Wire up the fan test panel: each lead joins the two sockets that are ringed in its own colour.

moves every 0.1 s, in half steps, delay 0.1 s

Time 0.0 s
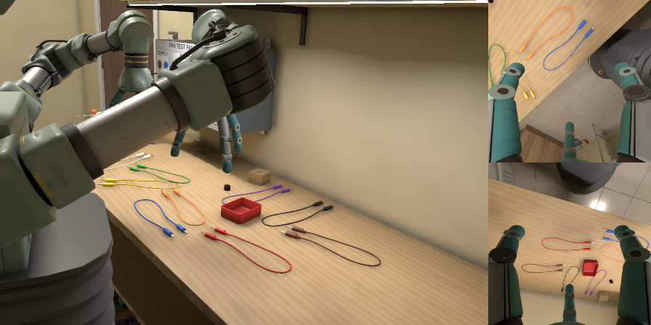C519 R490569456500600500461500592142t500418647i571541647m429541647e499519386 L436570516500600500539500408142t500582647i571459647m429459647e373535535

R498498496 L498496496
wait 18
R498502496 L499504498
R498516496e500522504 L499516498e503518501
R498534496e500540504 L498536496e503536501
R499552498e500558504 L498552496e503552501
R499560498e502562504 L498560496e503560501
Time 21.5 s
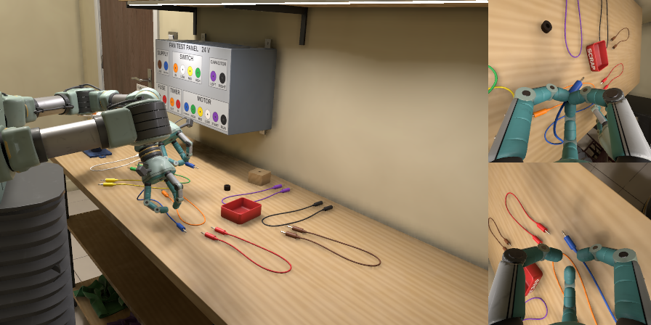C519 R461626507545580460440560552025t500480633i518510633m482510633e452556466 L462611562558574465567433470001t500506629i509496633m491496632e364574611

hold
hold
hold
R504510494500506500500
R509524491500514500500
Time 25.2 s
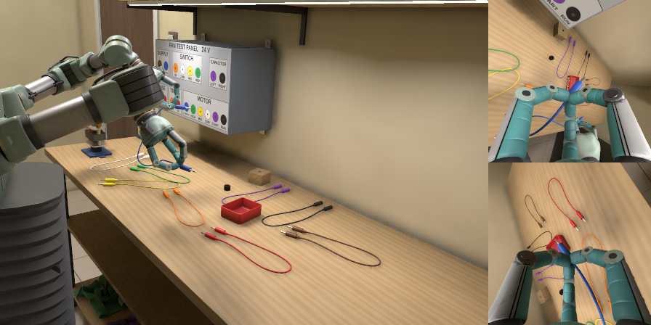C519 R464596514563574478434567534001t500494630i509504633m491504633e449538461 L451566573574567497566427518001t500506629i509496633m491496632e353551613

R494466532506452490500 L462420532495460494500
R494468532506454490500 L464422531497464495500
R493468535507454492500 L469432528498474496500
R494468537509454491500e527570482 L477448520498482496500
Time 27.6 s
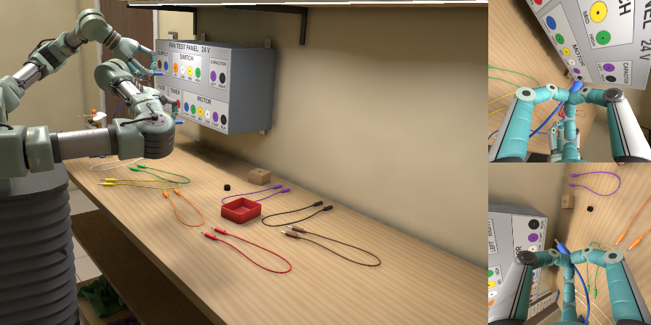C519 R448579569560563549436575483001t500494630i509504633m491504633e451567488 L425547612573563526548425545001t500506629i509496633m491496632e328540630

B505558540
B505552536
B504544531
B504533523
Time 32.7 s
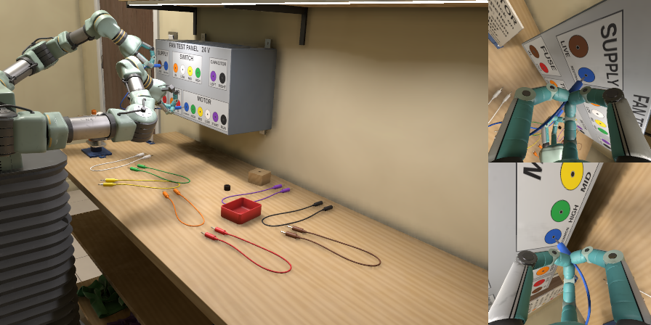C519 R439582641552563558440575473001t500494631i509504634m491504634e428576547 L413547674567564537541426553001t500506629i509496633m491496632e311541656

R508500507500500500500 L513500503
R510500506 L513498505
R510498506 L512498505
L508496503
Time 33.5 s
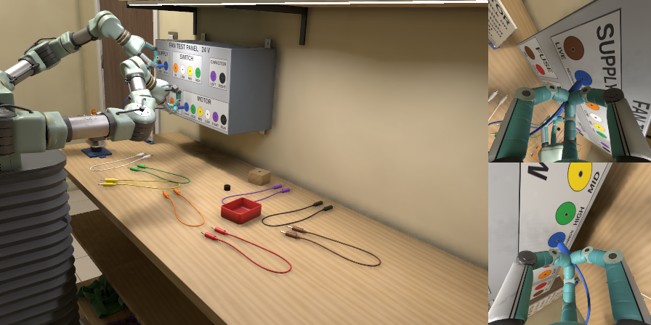C519 R441583643552563558440575473001t500494631i509504634m491504634e427576547 L416548675567564537541426553001t500506629i509496633m491496632e314541655

R504498498
R506498499 L505498502
R510498502m516492487 L507498505
R515498504 L512498510
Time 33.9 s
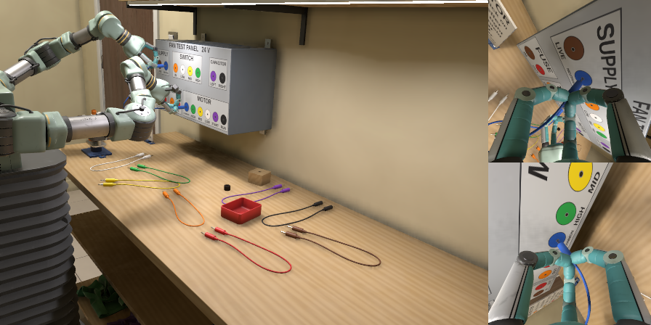C519 R441582643552563558440575472001t500495631i509505634m491505634e427576547 L416548675567564537541426553001t500506629i509496633m491496632e314541655

R519498506 L514498515
R520500508 L517500516
R520498508 L516498514
R522498509 L518498513
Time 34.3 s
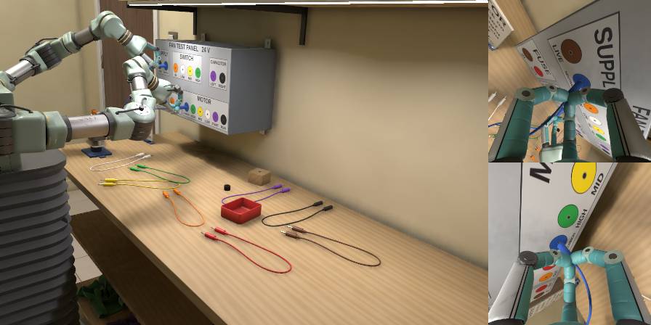C519 R443583644551563558440575472001t500496630i509505634m491505634e427575548 L418548677567564537541426553001t500505629i509495633m491495632e316541655

R525500510 L521502514
hold
R520502508 L518504513
hold
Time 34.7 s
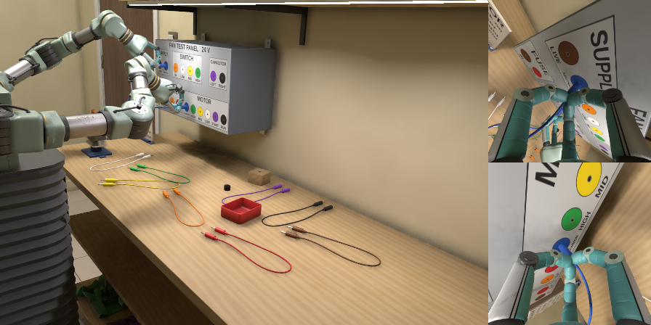C519 R444582645551563559440575472001t500497630i509506634m491506634e426575549 L418547678567564537541426553002t500504628i509494632m491493632e317541654

hold
hold
L515504513
hold
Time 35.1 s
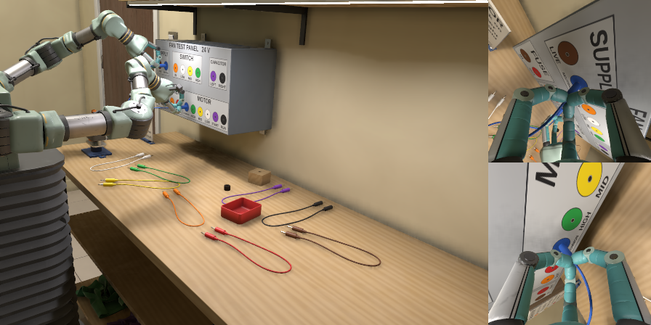C519 R444582645551563559440575472001t500497630i509507634m491507634e426575549 L418547678567564537541426553002t500504628i509494632m491493632e318541654

L512504510
L507506505
L501508502
L499506498
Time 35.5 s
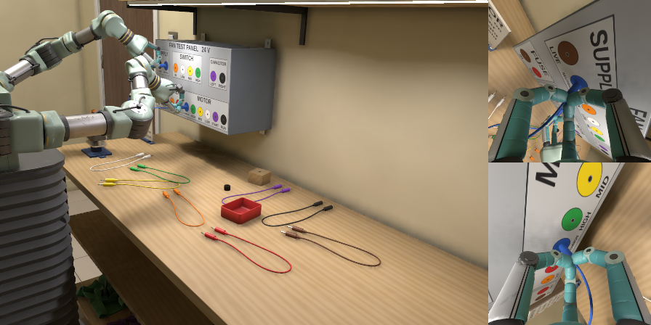C519 R445582645551563559440575472001t500497630i509507634m491507634e426575549 L418547678567564537541426553002t500504628i509494632m491493632e318542654

hold
L504502503
L509502505
L513502509
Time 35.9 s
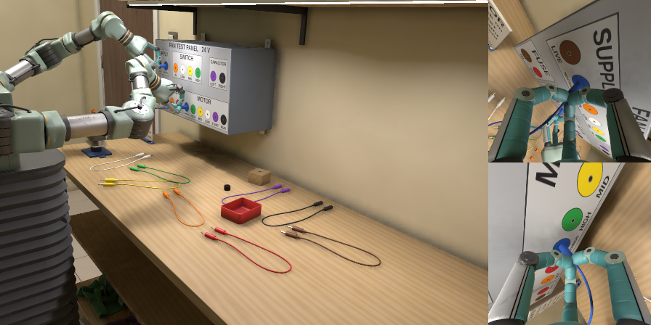C519 R445582645551563559440575472001t500497629i509507633m491507633e426575549 L418548677567564537541426553001t500505628i509495633m491495632e316542655

L514502511
R515502504 L518502513
L519502515
L520504517
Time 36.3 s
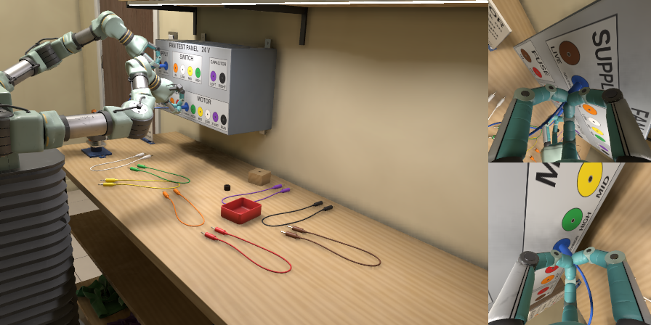C519 R445582645551563559440575472001t500497629i509507633m491507633e426575549 L418547678567564537541426553001t500504628i509495633m491494632e317542654

hold
L513504513
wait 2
R509502500t500505497m515490488 L506504508t500496498
R504502496t500499499i491493492m509493492 L502504504t500502501i492506494m508506494
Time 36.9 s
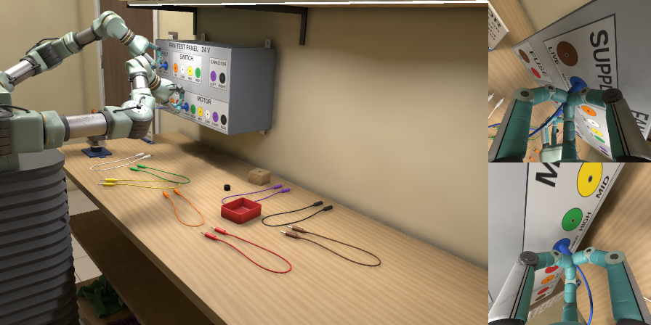C519 R445582645551563559440575472001t500497629i509507633m491507633e426575549 L419547678567564537541426553002t500504628i509494632m491493632e318542654

R502502495t500489502i501499497m499499497 L499504503t500510503i501500498m499500498
Rt500484503i508503499m492503499 L498504501t500515505i508496500m493497500
Rt500485504i509505500m491505500 Lt500515505i509495502m492495502
R499496494t500489503m492505502 L498500496t500512504i508495502m492495502
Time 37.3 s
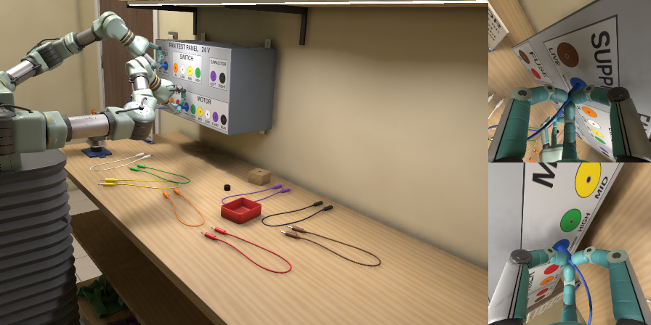C519 R445583645552563558440575473013t500485631i512507631m487507632e427575548 L419548679567564537541426553013t500515631i513493631m487493631e317542655

R492490488t500497501i503502501m496503501 L491490491t500503501i503498501m496498502
R488484484m499501501e500502500 L485482487m499500500
R482476478m501500500 L479476484
R475472472 L471470478
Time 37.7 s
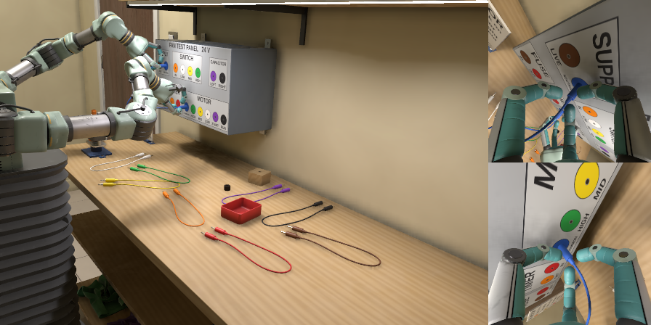C519 R444582644552562558440575473025t500479633i517510633m482511633e427575548 L418548678567564537541426553025t500521633i517490633m482490633e316541655

R463468460 L455466469m501500500
R449466447 L441464458
R431470434 L422468442
R416476425 L411474433
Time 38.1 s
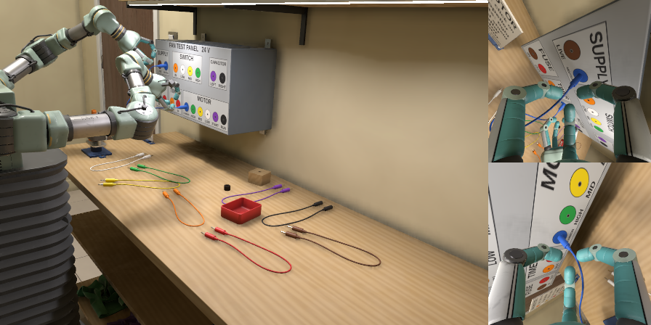C519 R438577638552562559440575473025t500479633i517510633m482510633e429574546 L411542673567564538541426553025t500520633i517490633m483490633e310539655

R407484421 L405484424
R404490418 L403490421
R402496419 L405496420
R406500422e505436487 L408498423
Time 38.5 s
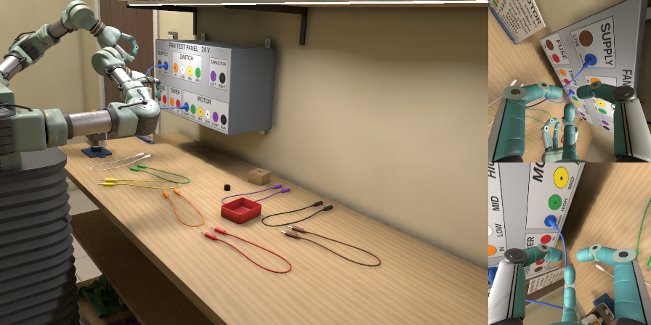C519 R422574625552562559440576473025t500479633i517510633m483510633e432570543 L394540661568563538541425553024t500520633i517490633m483490633e298537656

R417502432 L422502432
R434502443 L434502443
R452502457 L452500457
R467500469 L467498469
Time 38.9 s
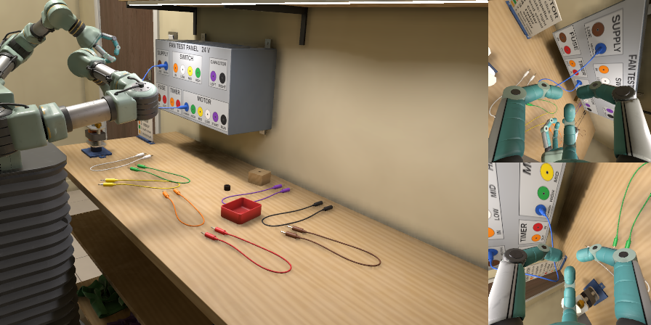C519 R409575614552562559441576473025t500479633i517510633m483510633e432558540 L381541651567563538541425553024t500520633i517490633m483490633e288537656

R480500481 L482498482
hold
hold
hold
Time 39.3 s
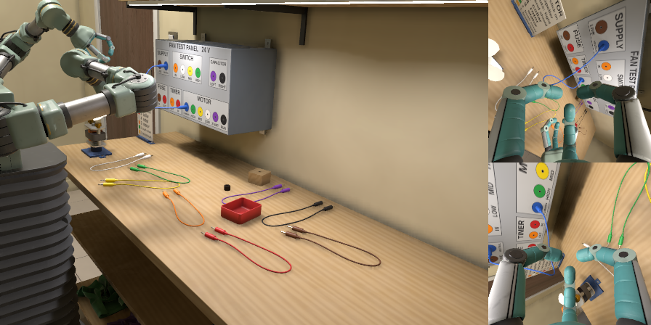C519 R405575612552562558440575473025t500479633i517510633m483510633e432553539 L378541648567564537541426553024t500520633i517490633m483490633e285536656

B500499501
B499491509
B497477523
L502496490 B496462539
B495449550
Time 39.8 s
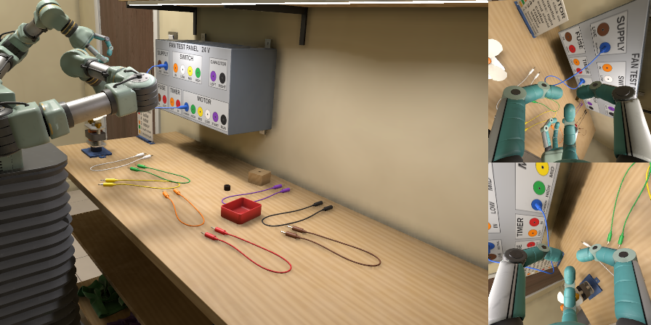C519 R404576612550563559441575470025t500479633i517510633m483510633e433553539 L376541648566564539539426555024t500520633i517490633m483490633e283536651

B495442556
B495442557
B495448552
B496459542
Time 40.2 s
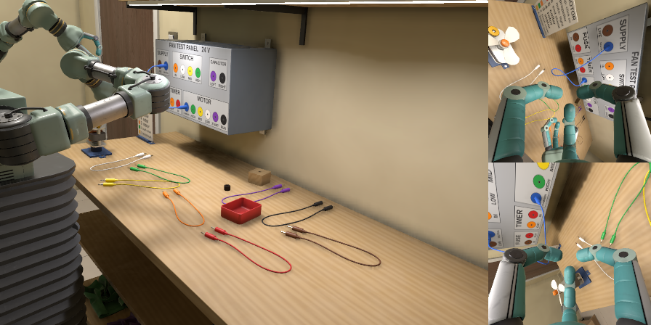C519 R404575603540562567446575463025t500479633i517510633m483510633e442553537 L370540634559564549531425559024t500520633i517490633m483490633e277536626

B497474527
L493498504500500500500
hold
hold
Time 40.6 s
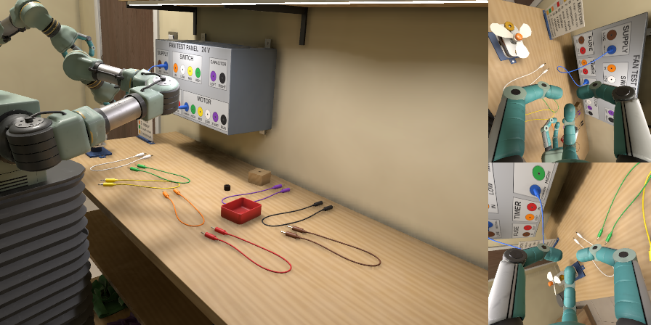C519 R403575601534563570449575458025t500479633i517510633m483510633e447553538 L367541628555564554526426562024t500520633i517490633m483490633e274537612

hold
hold
hold
hold
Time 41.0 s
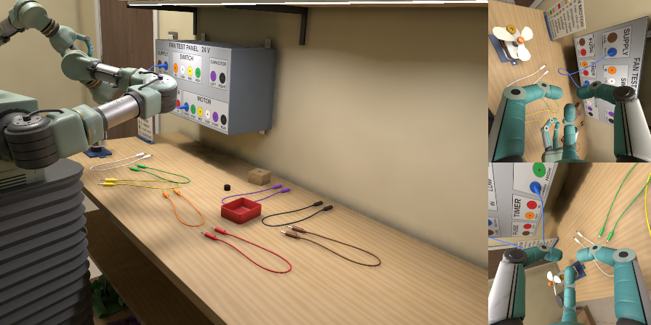C519 R402575602535563570449575458025t500479633i517510633m483510633e446553538 L366541630555564554526426562024t500520633i517490633m483490633e274536613

hold
hold
R512502492504504509500
R524506486509510518500 L502496495
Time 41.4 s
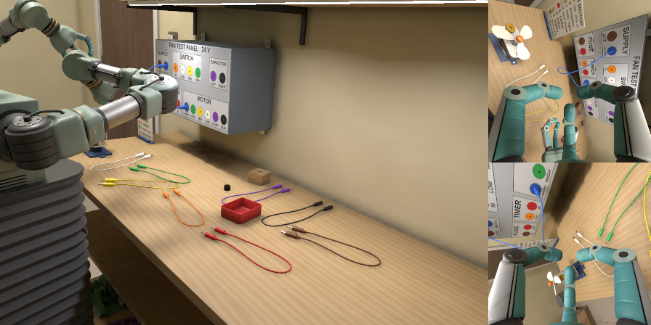C519 R402575602535563570449575458025t500479633i517510633m483510633e446553538 L366541629555564554526426562024t500520633i517490633m483490633e275536612

R538510481512514528500
R539510480512518534500 L504498494
R539512480512520539500 L503516492501494502500
R536510482513520540500e542552468 L503536487501488502500
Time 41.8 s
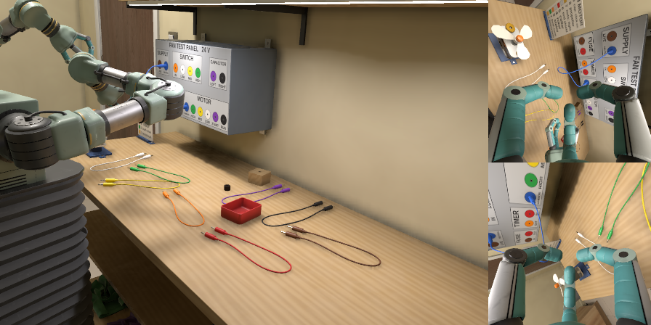C519 R407577599531563571437570466025t500479633i517510633m483510633e452557534 L367541629555564554526426562024t500520633i517490633m483490633e275536612

R536510482514522542500e539554467 L506560481500478504500
R534508483514522542500e535550467 L510576475498468505500
R532508484511522541500e533548468 L512582474497460508500
R530508485510522542500 L512582474497456508500
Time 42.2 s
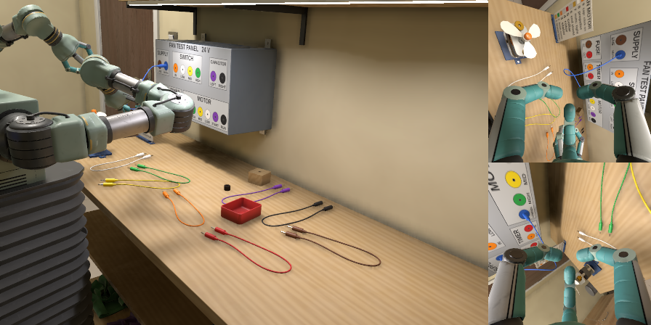C519 R413579597525564573418554480025t500479633i517510633m483510633e459564528 L367550627548565559521426564024t500520633i517490633m483490633e278536613

R529506486510522542500 L511574477497454508500
R528508484510522542500 L511574477495452509500
R526508485508522543500 L510568479495452509500
R527506487507522541500 L510564479495452509500e593466490
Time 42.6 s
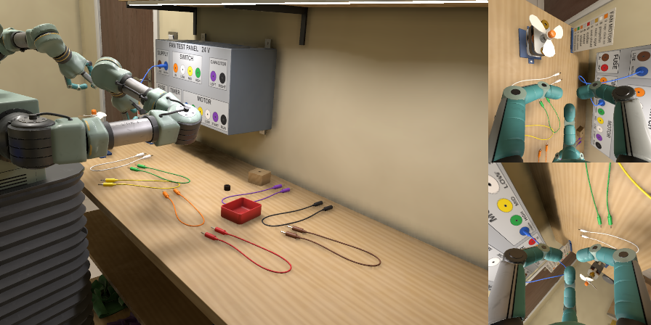C519 R418581595518565574406533494025t500479633i517510633m483510633e464571523 L368564624528568568506428569024t500520633i517490633m483490633e290531614

R525506488505522542500 L510562479495452507500e590462482
R525506488505524542500 L509562482495452507500e588462479
R524506486503524543500 L509560482492452506500e588476483
R522506487503524543500 L509560482492452506500e587494491
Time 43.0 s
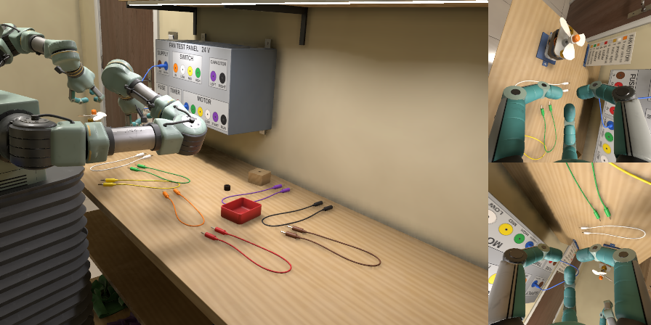C519 R422583593512566574401509508025t500479633i517510633m483510633e468576517 L369575621505571570489430571024t500520633i517490633m483490633e305525612

R523506488501524542500 L509562482491452504500e583506492
R522506489501524542500 L508564485493454504500e579518497
R522506491501524542500 L508564485492454502500
R520506490501524542500 L507564483492454502500
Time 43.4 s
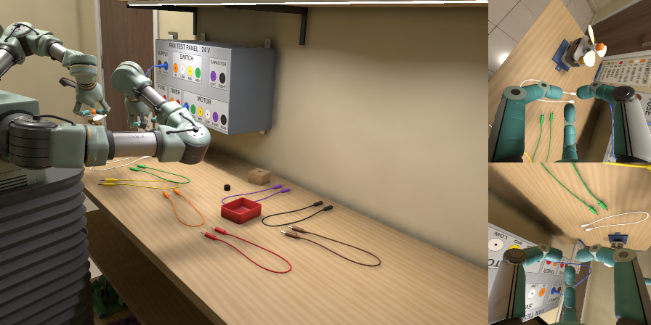C519 R426584591505568574404484522025t500479633i517510633m483510633e471580512 L371586618483574565472433569024t500520633i517490633m483490633e320525610

R520506490498524541500 L507568483489452501500
R520506490496524542500e508526476 L507572483491452500500e560550508
R520506490496524542500 L507578483491454500500e555556508
R521506492496524542500 L508582480493456499500
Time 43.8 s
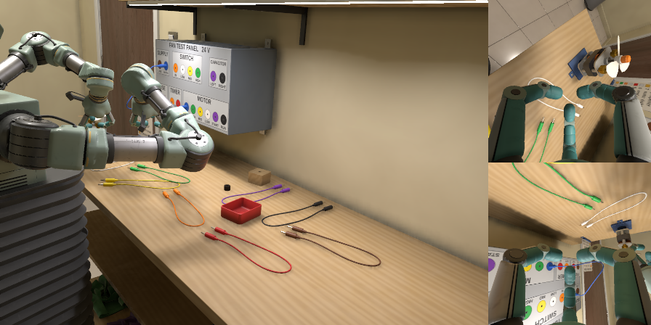C519 R430586590499568573415461535025t500479633i517510633m483510633e473583507 L372598615466577554454436562024t500520633i517490633m483490633e330532611

R521506492495524540500 L508584480493460499500
R519508493494524541500 L506576481493466499500
R519508493493526539500 L504560485495476498500
R517508494491526540500 L501544488497486499500
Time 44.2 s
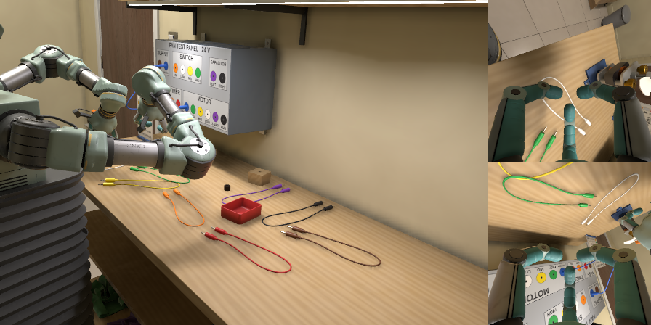C519 R433587589492569572432444547025t500479633i517510633m483510633e474586503 L373612612454579541440439551024t500520633i517490633m483490633e338543613

R518508496491526540500 L501524493499492498500
R518508496491526540500 L498510496
R516510496490526538500
R517510498488526539500 L497498499
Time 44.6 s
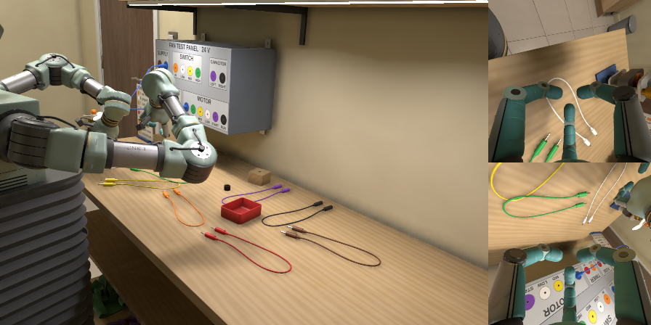C519 R437589588486570570456433559025t500479633i517510633m483510633e475588499 L373618610452580536436440548024t500520633i517490633m483490633e340548614

R515512499487526538500
R516514501486526538500
R513514503487526538500e498514496
R512514505486524536500e496514502
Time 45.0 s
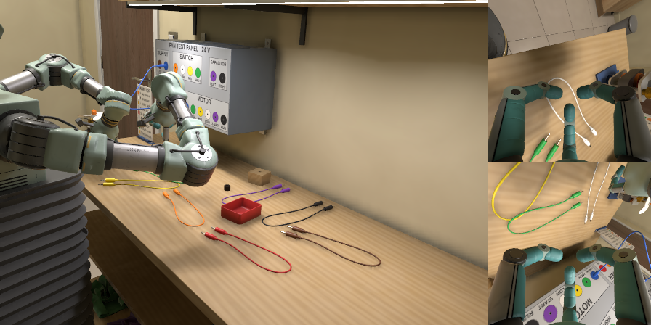C519 R440592588481572567481430569025t500479633i517510633m483510633e476589496 L373618610452580536436440548024t500520633i517490633m483490633e340549614

R506510504490518525500
hold
hold
hold
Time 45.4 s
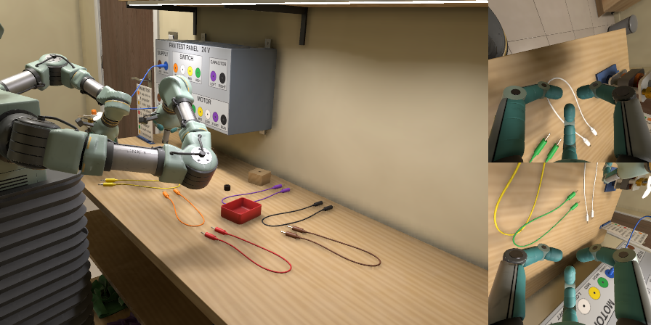C519 R441594589476572565501433574025t500479633i517510633m483510633e476590496 L373618610452580536436440548024t500520633i517490633m483490633e340549614

R497496499
hold
R496496500 L496498502
R494496501
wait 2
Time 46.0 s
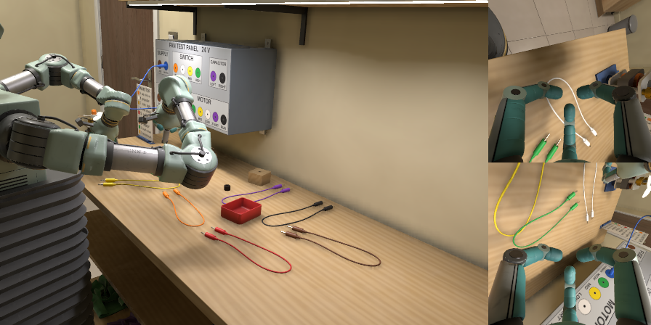C519 R441594589476572565501433575025t500479633i517510633m483510633e476590496 L373618611452580536436440548024t500520633i517490633m483490633e340549614

hold
L497498499
hold
R498498501499502503500
R499502503495508512500
R502508508489518523500
R501512511485524532500
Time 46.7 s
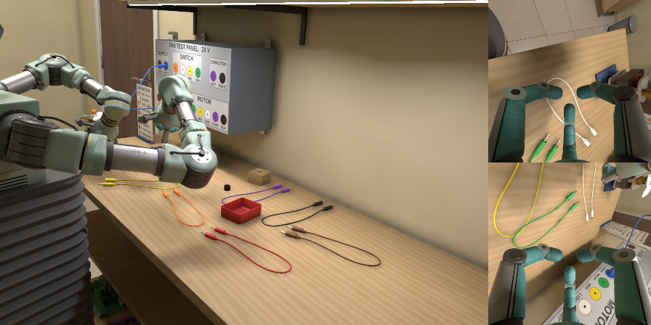C519 R441594589476572565504434575025t500479633i517510633m483510633e476590496 L373618611452580536436440548024t500520633i517490633m483490633e339549614

R500514513482528536500
R496514515481528534500
R495512516481528534500
R491512518481528534500
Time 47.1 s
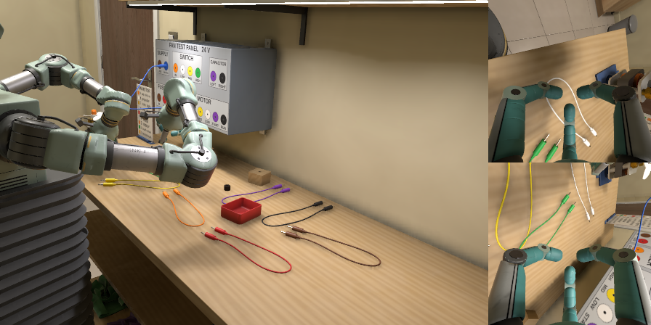C519 R441597591471573562527445579025t500479633i517510633m483510633e476590497 L373618611452580536436440548024t500520633i517490633m483490633e339549614

R490510516479528535500
R490510516478528533500
R488508517478528531500
R487508518478528531500
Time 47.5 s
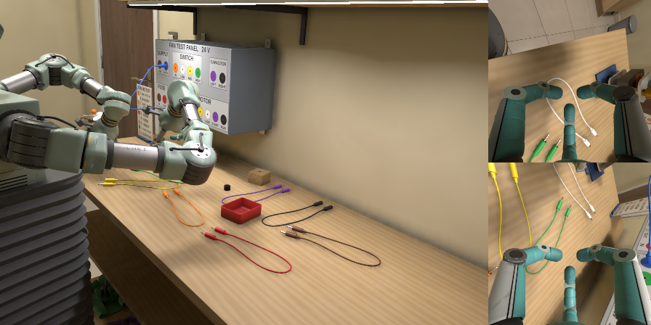C519 R440599594466574558550462578025t500479633i517510633m483510633e475589500 L373618611452580536436440548024t500520633i517490633m483490633e339549614

R487508518477528529500
R487508518477528529500e489496528
R487508518475530530500e487500529
R485508519475530530500e487498529
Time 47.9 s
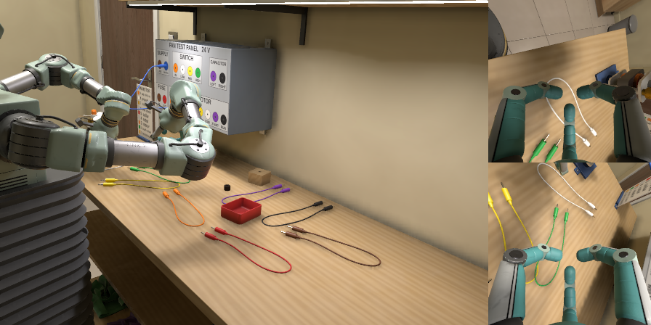C519 R438601597462575554567483572025t500479633i517510633m483510633e474587503 L373618611452580536436440548024t500520633i517490633m483490633e339549614

R485508519474530529500
R485508519473530527500
R485508519473530527500
R485510519472530525500
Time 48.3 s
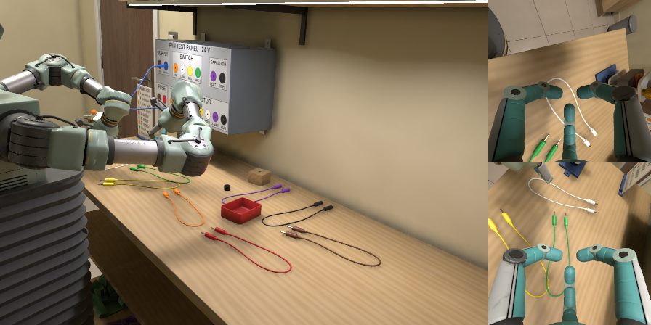C519 R436603600457576549580506560025t500479633i517510633m483510633e472586508 L373618611452580536436440548024t500520633i517490633m483490633e339549614

R484510517472530525500
R482512518472530525500
R485512519471530523500
R483514520471530523500
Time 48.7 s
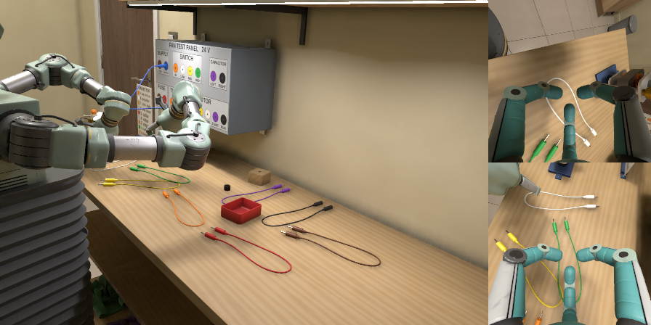C519 R433605604454577544587527542025t500479633i517510633m483510633e470583512 L373618611452580536436440548024t500520633i517490633m483490633e339549614

R483512520470530521500
R483514520470532521500
R481516520470532520500
R481518520470532520500
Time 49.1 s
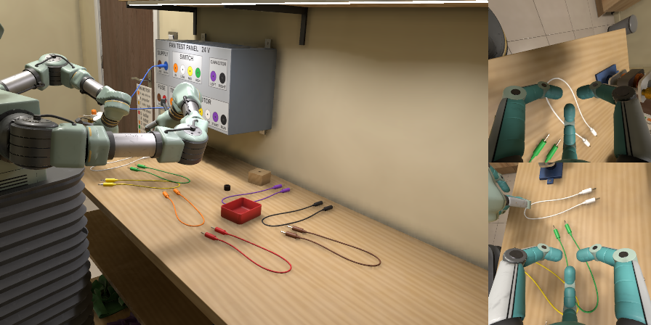C519 R431608607451578539587545520025t500479633i517510633m483510633e468581517 L373618611452580536436440548024t500520633i517490633m483490633e339549614

R478520520470530520500
R478522520469532518500
R478526520469532518500
R478530520468532516500
